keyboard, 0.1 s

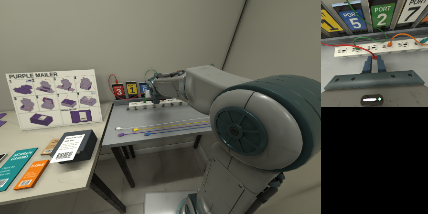R -34 372 541, -11 79 61, 99 2 15, 15. Head -2 38. Camera 464, 0 61 79, 100 0 0

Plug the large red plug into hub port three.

> a1 f1 w8 x15
